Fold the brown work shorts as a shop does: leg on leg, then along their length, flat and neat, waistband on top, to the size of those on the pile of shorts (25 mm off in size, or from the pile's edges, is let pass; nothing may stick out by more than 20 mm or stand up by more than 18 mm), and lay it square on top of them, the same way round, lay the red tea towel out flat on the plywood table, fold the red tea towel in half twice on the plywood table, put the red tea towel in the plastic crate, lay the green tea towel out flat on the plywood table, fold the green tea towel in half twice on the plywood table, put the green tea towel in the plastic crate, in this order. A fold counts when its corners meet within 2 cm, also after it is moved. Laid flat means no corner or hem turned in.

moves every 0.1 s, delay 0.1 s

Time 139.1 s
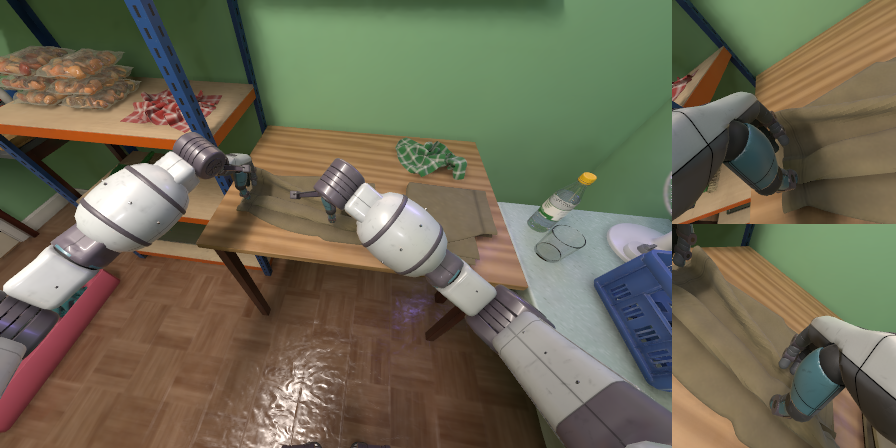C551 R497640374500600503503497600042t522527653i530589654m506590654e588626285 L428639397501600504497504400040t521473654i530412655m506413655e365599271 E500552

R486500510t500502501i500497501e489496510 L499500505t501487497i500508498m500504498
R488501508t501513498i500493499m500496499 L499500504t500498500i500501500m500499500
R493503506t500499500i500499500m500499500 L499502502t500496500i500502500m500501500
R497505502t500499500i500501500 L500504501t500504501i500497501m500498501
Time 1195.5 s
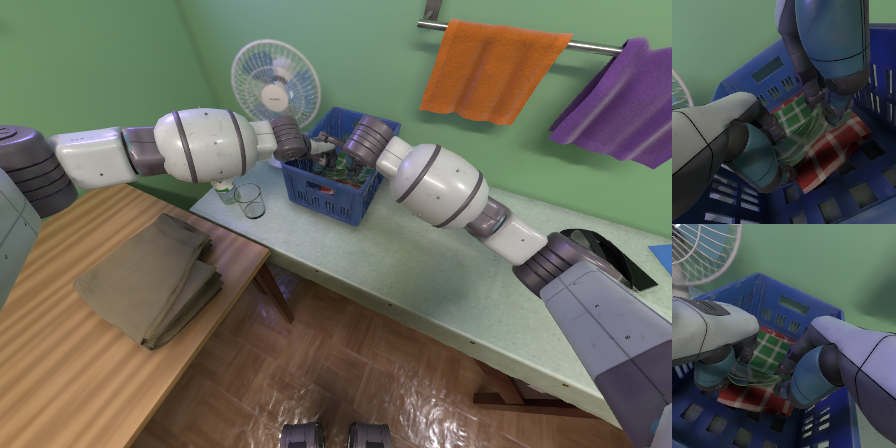C554 R513628391481597512537496593000t522545653i531564655m506564654e607604297 L493639401507599508455510411031t521468654i529416656m506416654e383558312 E500554

L498499497
L498499498
L499498498500501500500
L498496499501504501500
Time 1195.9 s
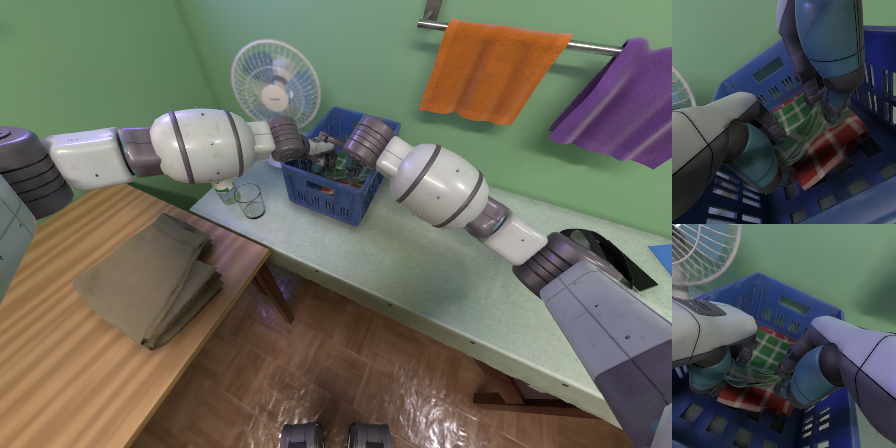C554 R513628391481597512537496593000t522545653i531564655m506564654e607604297 L492639400507599508455510411032t521468654i530416655m505416654e382558311 E500554

L497493499501507501500
L496491498501509501500
L496490498500509500500
L496490497498509498500
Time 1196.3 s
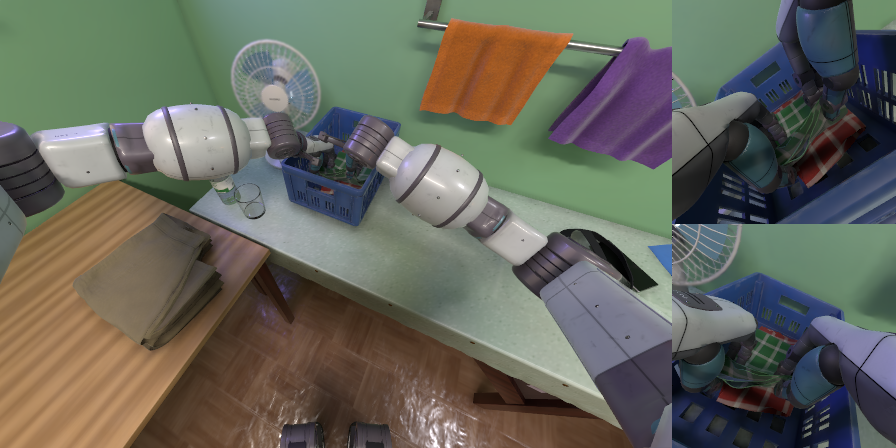C554 R513628391481597512537496593000t522545653i531564655m506564654e607604297 L491636399507599509447511416032t521468654i529416655m505416654e380555310 E500554

L497490497496509497500
L497488498496510496500
L498485497497508496500
L497480496497506496500
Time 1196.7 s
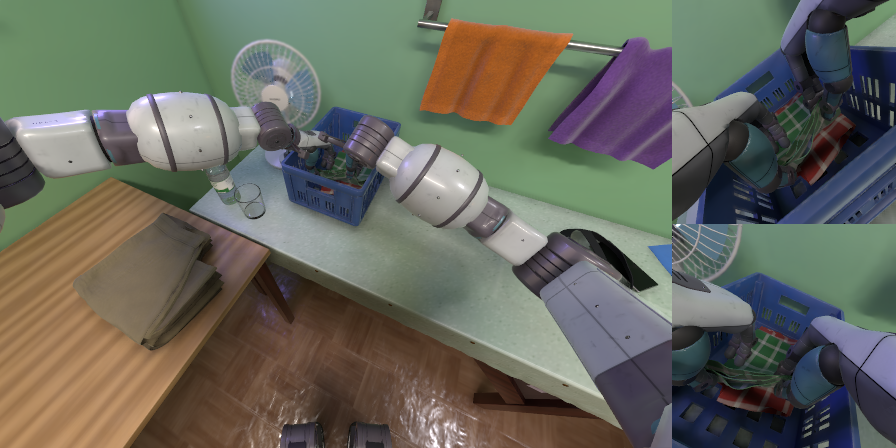C554 R513628391481597512537496593000t522545653i531564655m506564654e607604297 L490632398511599504437510423032t521468654i529416655m505416654e378550310 E500554

L497477494498504497500
L496475495498503498500
L496475495e493487496
L497474497499501499500e493485496
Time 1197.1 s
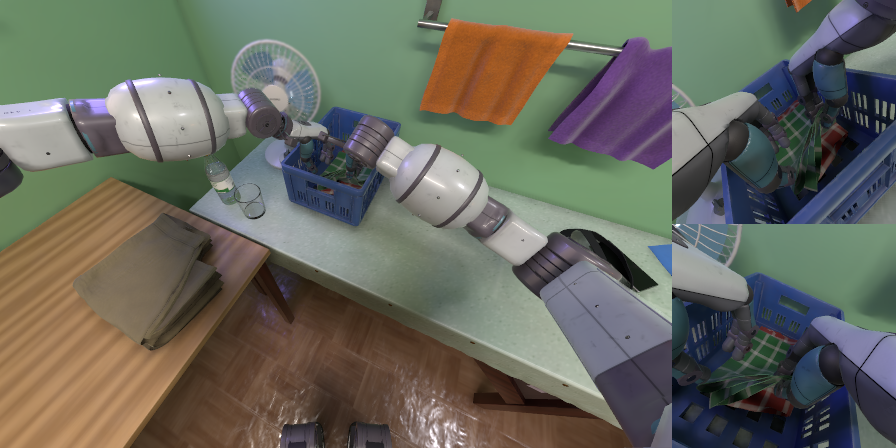C554 R513628391481597512537496593000t522545653i531564655m506564654e607604297 L489624396515599501432511427032t521468654i529416655m505416654e375546308 E500554

L496476496499500498500
L495476496499500498500
R500499500 L496482496499500498500
L498491498
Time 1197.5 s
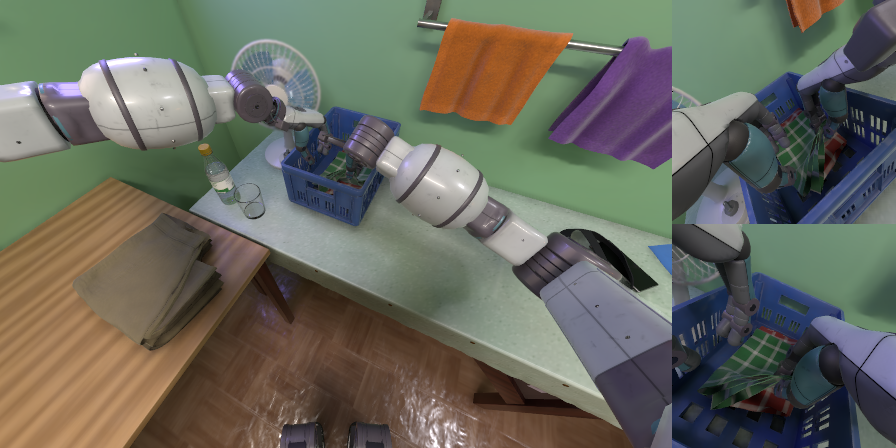C554 R513628391481597512537496593000t522545653i531564655m506564654e607604297 L487613394517599500432512427032t521468654i529416655m505416654e371541305 E500554

hold
hold
hold
hold
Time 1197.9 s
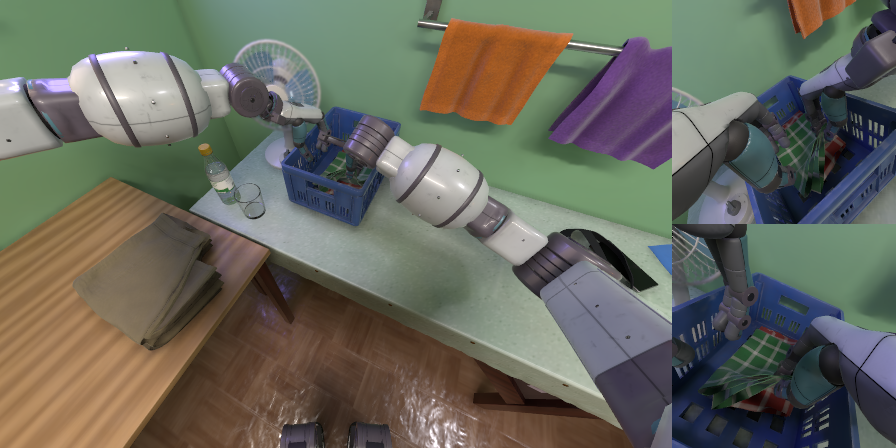C554 R513628391481597512537496593000t522545653i531564655m506564654e607604297 L486611394518598499432512427032t521468654i529416655m505416654e370540305 E500554

hold
L499496500
L498493499500500499500
R500500499499500499500 L497488499
R500501499 L496486498499500498500
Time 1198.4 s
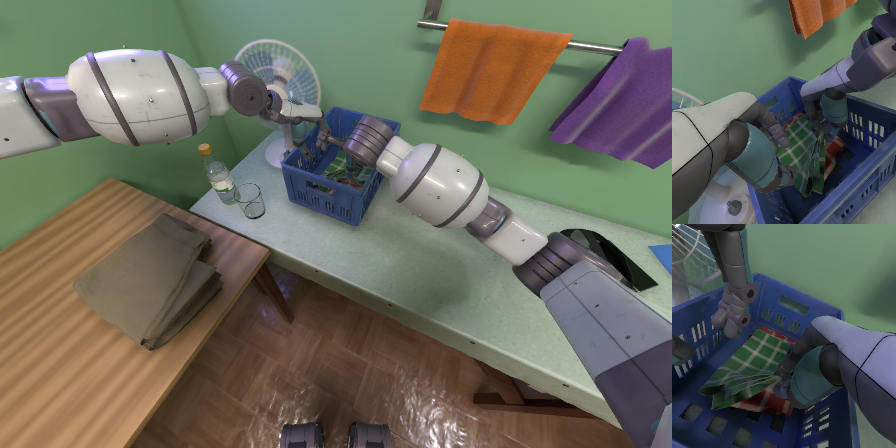C554 R513628391481597512537496593000t522545653i531564655m506564654e607604297 L486609394519598499432512427032t521468654i529416655m505416654e370540304 E500554

R499501499499500499500 L496483499499500498500
R500502499498501499500 L495484498499500498500e494493495
R500501499 L494484499500500498500e494492495
R500502498499500499500 L493485498499500498500
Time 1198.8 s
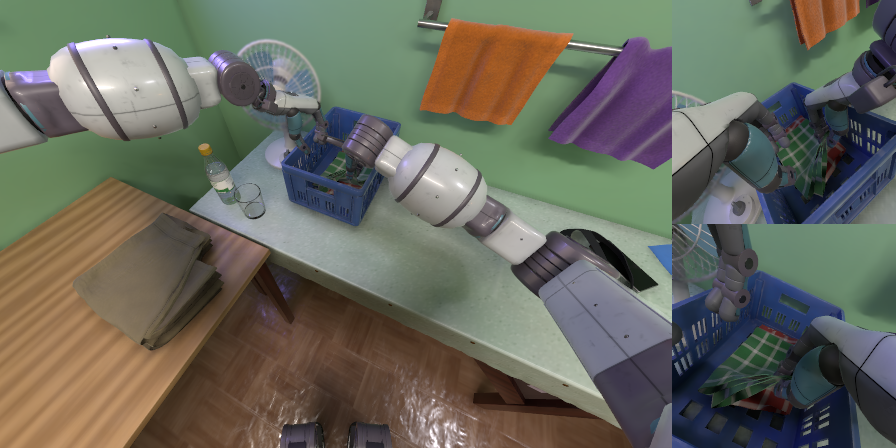C554 R513628391482598511538497593000t522545653i531564655m506564654e606604298 L485603393521598498433513427032t521468654i529416655m505416654e368538303 E500554

R499503497498500498500 L493486498499500498500
R499503497497501498500 L493485499499500497500
R499504497496502498500 L492486499500500497500
R499507496496502497500 L490487499500500497500
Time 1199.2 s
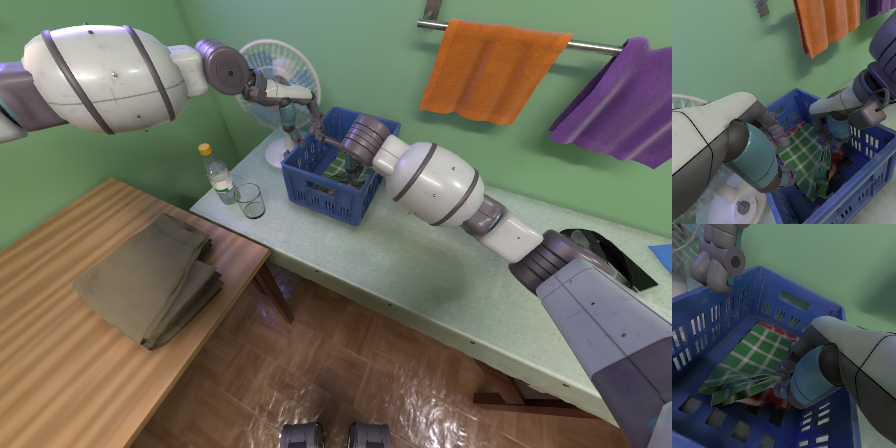C554 R513629390484598508538498592000t522545653i531564655m506564654e605604298 L482597392524597497433515427032t521468654i529416655m505416654e365537300 E500554

R499508496496501497500 L490486498499500497500
R499508495496501497500 L490486498499500497500
R499508495496502497500 L490487498500500497500
R499508495496502497500 L491487498500500497500
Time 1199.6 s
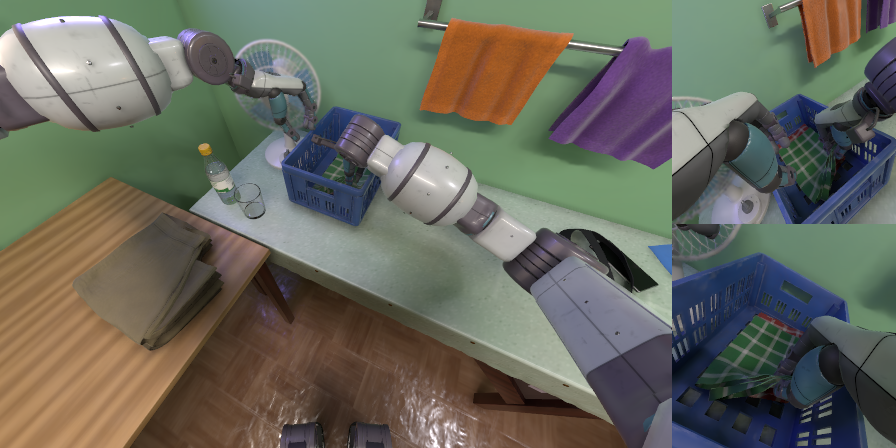C554 R513632388488599503540502592000t522545653i531564655m506564654e603604299 L478591392528596497434517427032t521468654i529416655m505416654e362537297 E500554

R499509495495501497500 L491487497e493495492
R499509495494501497500 L490487497500499498500
R498510496494502497500 L490486497501499498500
R498511496494502497500 L490488496500499498500
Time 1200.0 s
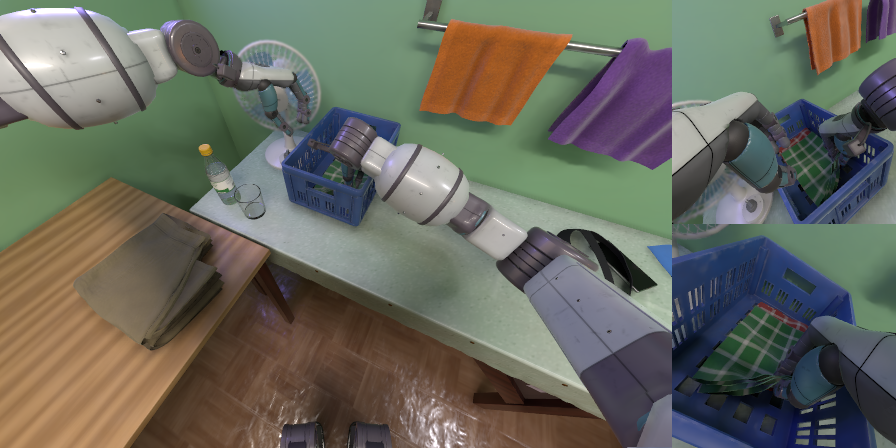C554 R513636386492600497542506591000t521545653i531564655m506564654e600605301 L474586391531595498435520427032t521468654i529416655m505416654e359536293 E500554

R499511498495501497500 L491487497500499498500
R500511499496501498500 L492488498
R500510500 L495492498
R500508501498500499500 L497494499
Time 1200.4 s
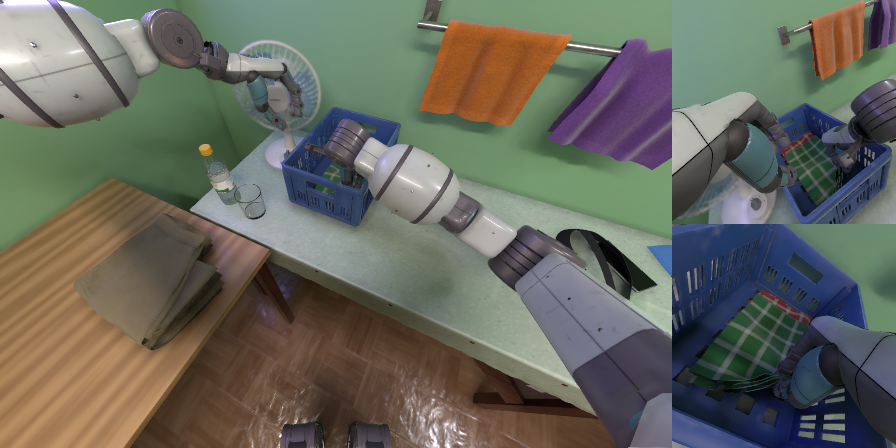C554 R512641384496599490544511589000t521545653i531564655m506564654e597605302 L471581390534594498437522426032t521468654i529416655m505416654e356536290 E500554

R500504501499500500500 L498497499
L499498500
hold
hold
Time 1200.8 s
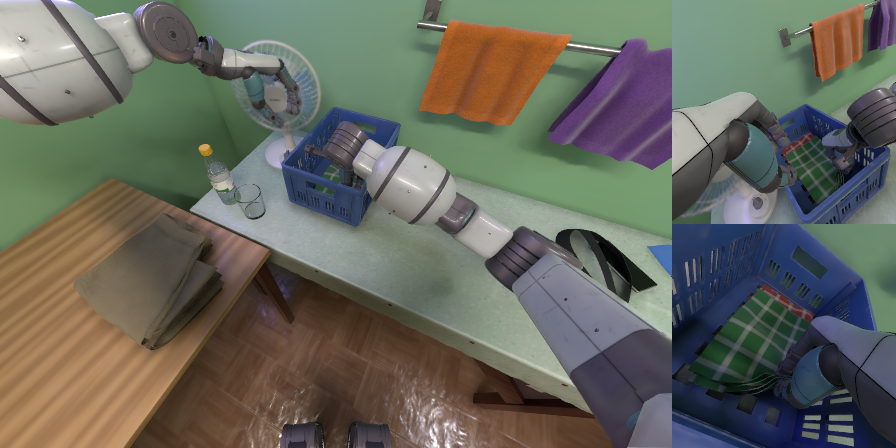C554 R512643385496599488544512589000t521545653i531564655m506564654e596606302 L470580389534594498436521426032t521468654i529416655m505416654e355535289 E500554

R500500499499500500500
R500501498498500501500
R499501498497500501500e502499502
R499501497497500502500
R499501497497500502500
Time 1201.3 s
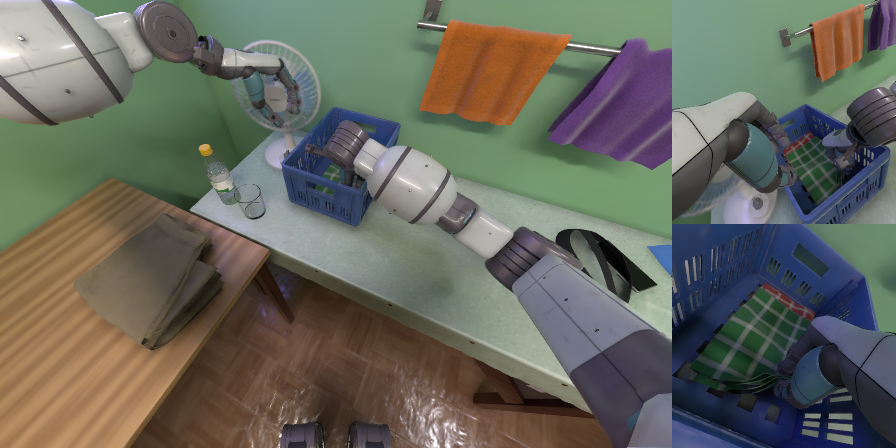C554 R512643384495599486544515588000t521545653i531564655m506564654e596606302 L470580389534594498436521426032t521468654i529416655m505416654e355535289 E500554

R499501497496500502500
R499501497
R500501498498500501500
hold
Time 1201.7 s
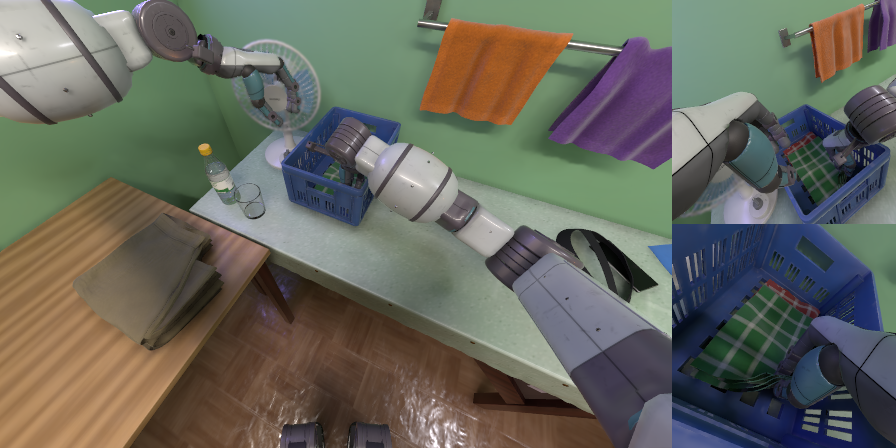C554 R512643382493598482544520588000t521545653i531564655m506564654e596606302 L470579389534594498436521426032t521468654i529416655m505416654e355535289 E500554

R500500500
hold
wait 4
R500500499t504535485i498476489m501490495
Rt502521492i499490495m500499498
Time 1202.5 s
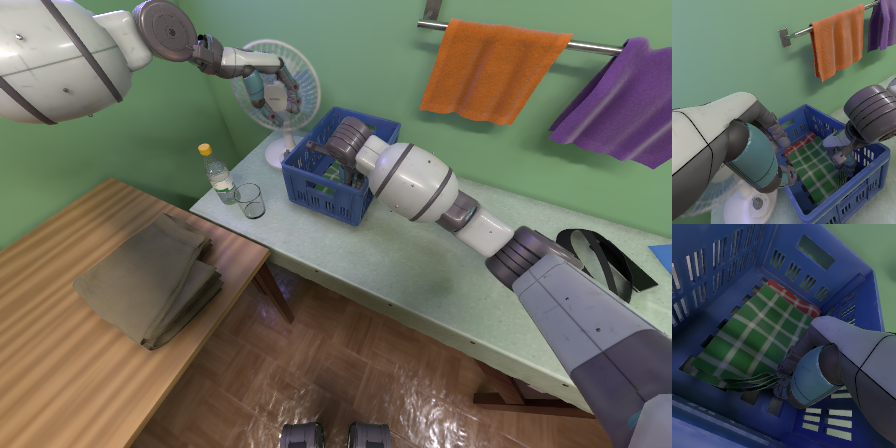C554 R511643382492598481544520588000t521545653i531564655m506564654e596606302 L470579389534594498436521426032t521468654i529416655m505416654e355535289 E500554

R499500498t501500498i500510500m500512500
R499499497t500489500i500516500m500515500
R498499497t500486501i499519500m500515501
R499499497i500511499
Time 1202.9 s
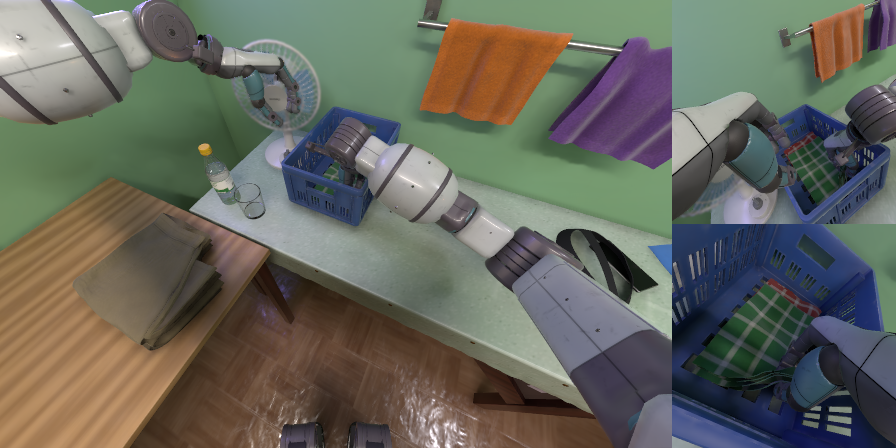C554 R511643381492598481544520588016t522540653i530576655m506577654e596606302 L470579389534594498436521426032t521468654i529416655m505416654e355535289 E500554

R498499497t500496500i500502499m500503500
R499499497t500501500
R498498498t500501500m500499500
R499498498
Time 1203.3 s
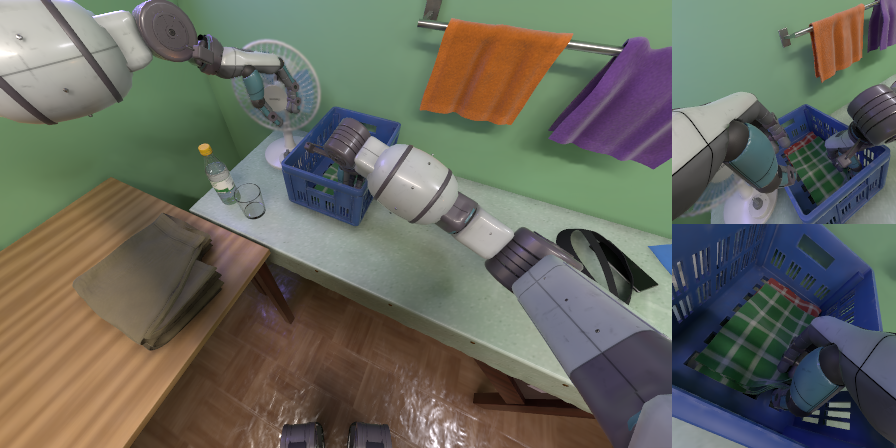C554 R511642380492598481544520588028t521534653i530582654m506582654e596606301 L470579389534594498436521426032t521468654i529416655m505416654e355535289 E500554

R499495499
R500493499
R499491499
R499490499
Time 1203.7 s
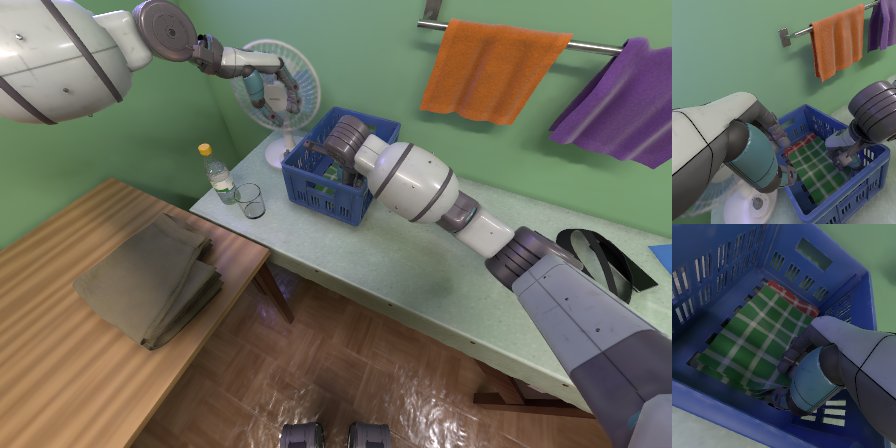C554 R510640380492598481544520588027t521534653i530582654m506582654e595606302 L470579389534594498436521426032t521468654i529416655m505416654e355535289 E500554

R499489500
R499488501
R499487501
R499485502e499491507
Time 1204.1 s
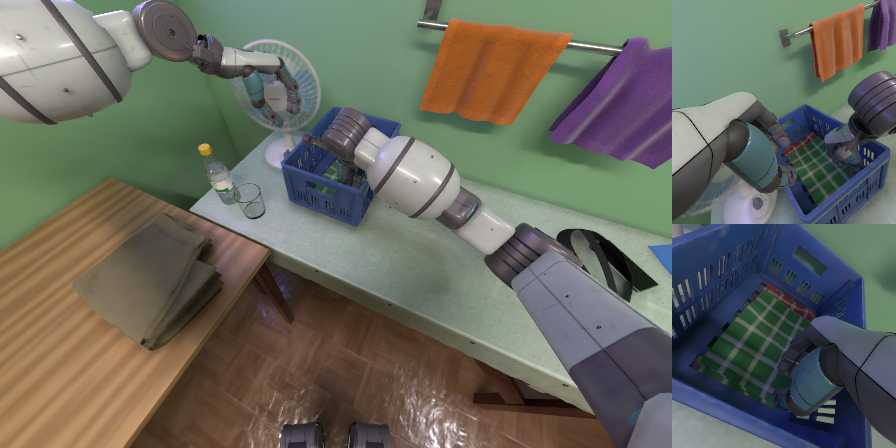C554 R510636380492598481544520588027t521534653i530582654m506582654e595605303 L470579389534594498436521426032t521468654i529416655m505416654e355535289 E500554

R498483503
R497482505
R496484505
R497485507
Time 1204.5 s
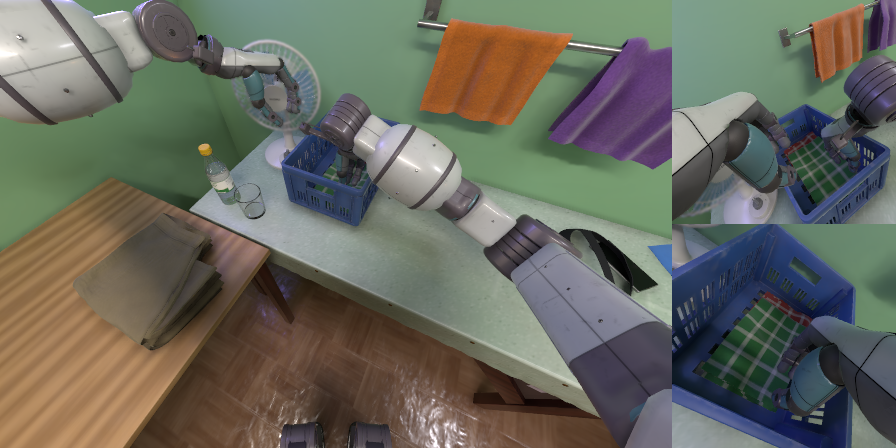C554 R509629381492598481544521588027t521534653i530582654m506582654e594602306 L470579389534594498436521426032t521468654i529416655m505416654e355535289 E500554

R498488506
R499492504
R499496501
hold
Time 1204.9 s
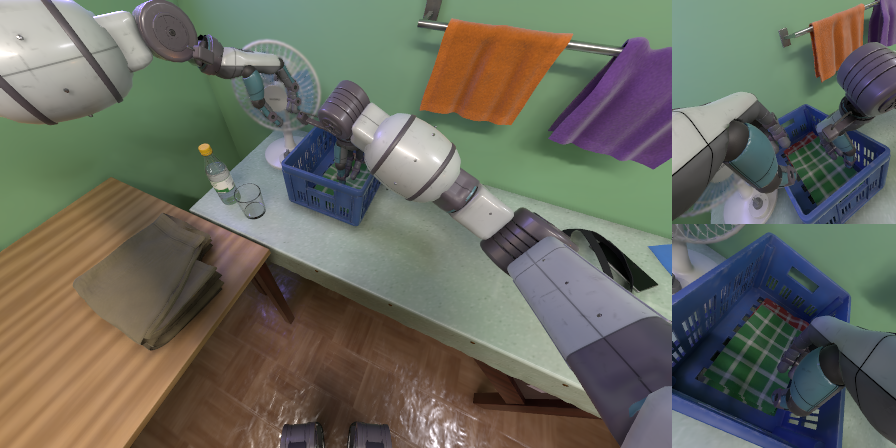C554 R508625383492598481544521588027t521534653i530582654m506582654e592599308 L470579389534594498436521426032t521468654i529416655m505416654e355535289 E500554

hold
hold
R502496502501500499500 L495496498501500499500e496496495
R504491505502500499500 L489491495501499499500
R506485509504500499500 L483485492502498498500
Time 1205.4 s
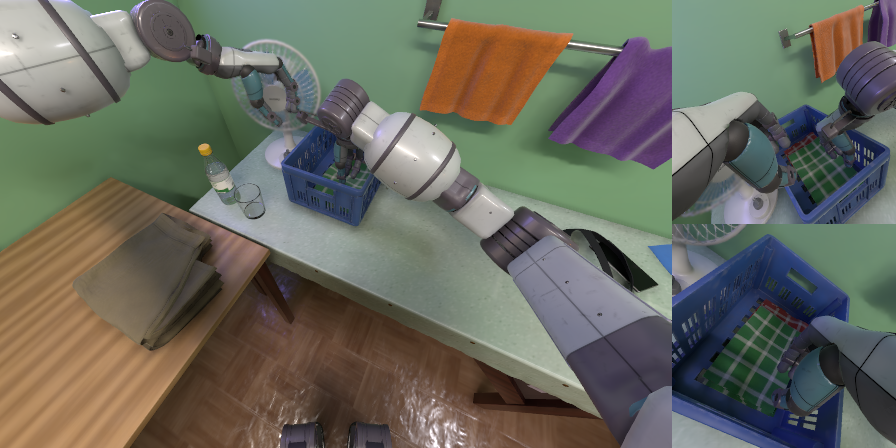C554 R508624383493598482544520588027t521534653i530582654m506582654e592599308 L469578389534594499437522426032t521468654i529416655m505416654e354534288 E500554

R507482512505500499500 L480483489502498498500
R508481514506500499500 L478481488502498497500
R508482516506500499500 L479482488502498497500
R509483518504500500500e506487506 L479483487503498497500
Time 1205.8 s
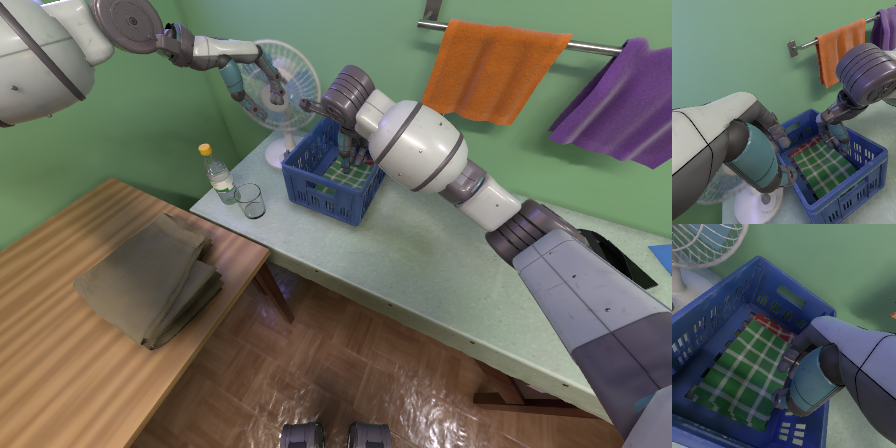C554 R511616389494599489544513589027t521534653i530582654m506582654e594596310 L461571385537593503440527425032t521468654i529416655m505416654e349533280 E500554

R510483520503500500500 L479484486503497497500
R511484522 L479484485504497497500
R510483523 L479485484504497497500
R511485525501500500500 L480486484504497497500e486497471
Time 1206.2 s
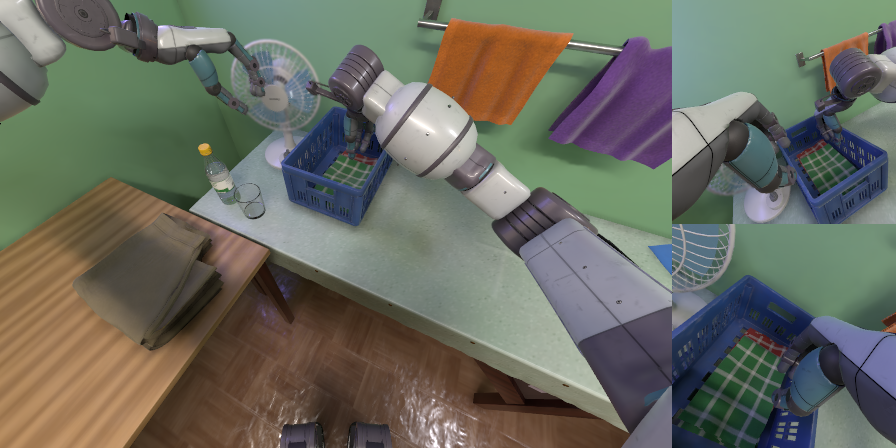C554 R515610398494600492544510589027t521534653i530582654m506582654e595590313 L452564379541591509444533424032t521468654i529416655m505416654e342533269 E500554

R511486526 L481487484504497497500e487498471
R511490526501500501500 L482488485504497497500e489498473
R511492526 L483491485503497498500
R510494527 L484491486503497498500
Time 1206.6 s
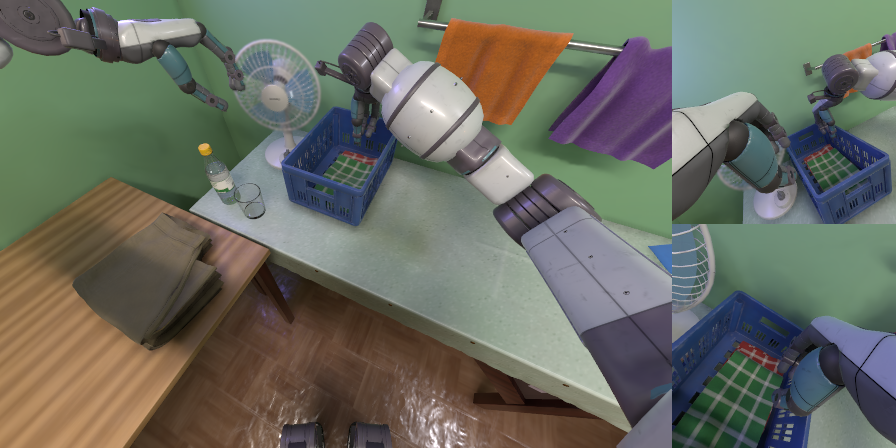C554 R520604408493599493544510589027t521534653i530582654m506582654e594585316 L445559373544588517449540424032t521468654i529416655m505416654e337532257 E500554

R510495528500500500500 L485492486503497498500
R510497529e494486508 L485494487503497498500
R509497529499500501500 L486494487504497498500
R508497527 L489494488504497498500
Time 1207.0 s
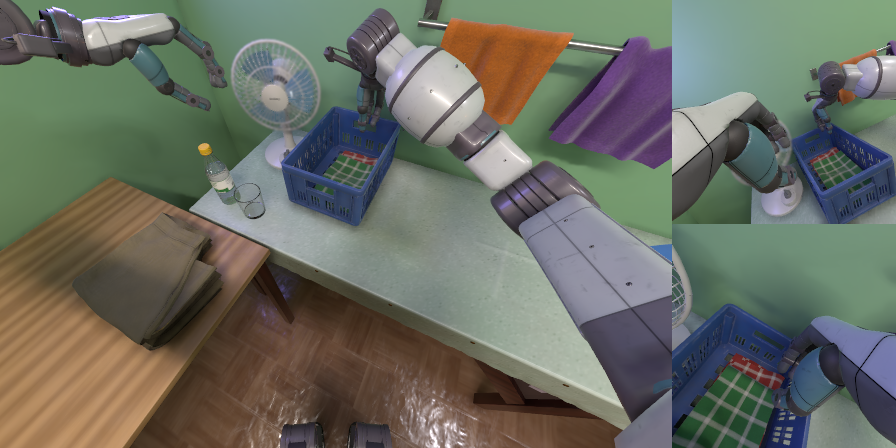C554 R524603420493599492544510589027t521534653i530582654m506582654e592581319 L439556368545586523454544423032t521468654i529416655m505416654e333533247 E500554

R507498524 L490496490503497499500
R506499519 L493497492502498499500
R504500514500500500500 L495499495
R502500508 L497500497
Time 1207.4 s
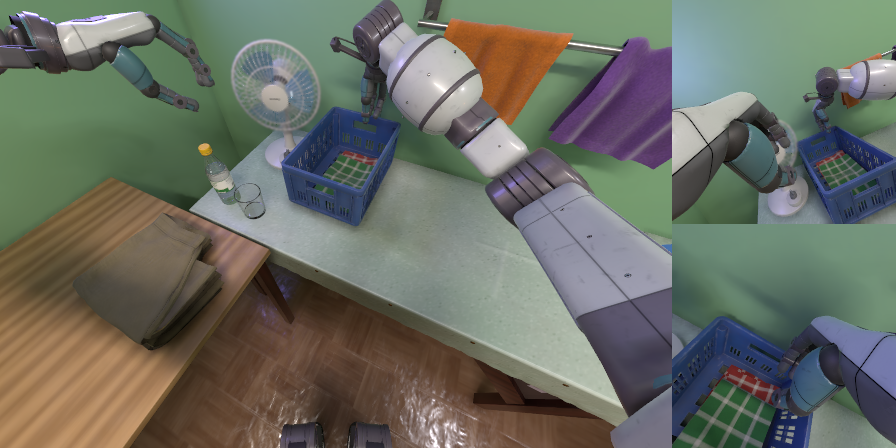C554 R527602429492599490544512589027t521534653i530582654m506582654e588576322 L435554364546584528457548424032t521468654i529416655m505416654e331533238 E500554

L499500499500500500500
hold
hold
R500496494501500500500t500498500i500502500m500502500
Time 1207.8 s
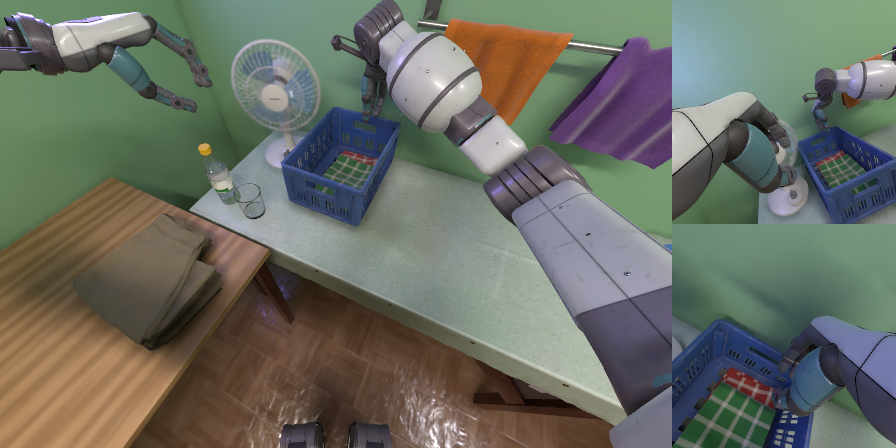C554 R527602430492599490543512589027t521534653i530582654m506582654e587575322 L435554364546584528457549424032t521468654i529416655m505416654e331533237 E500554

R500490487502500500500t500494500i500506500m500506500
R500484479503500500500t500491500i500509500m500509500
R501480474504499500500t500489500i500510500m500510500e520501492
R503481472504499499500t500489500i500510500m500511500
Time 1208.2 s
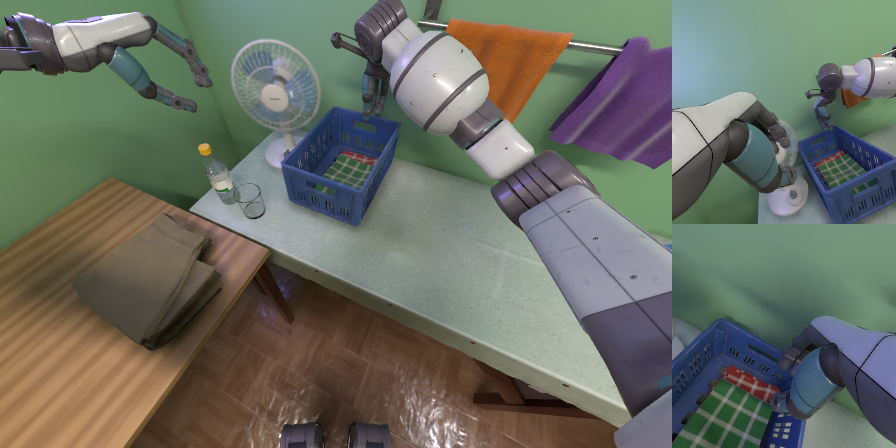C554 R527597424492600494543509590042t521527653i530589654m506589654e590577321 L435554364546584528457549424032t521468654i529416655m505416654e331533237 E500554

R504483471503499499500i500507500
R505489471502500500500
R506490471501499500500
R507491470501499500500
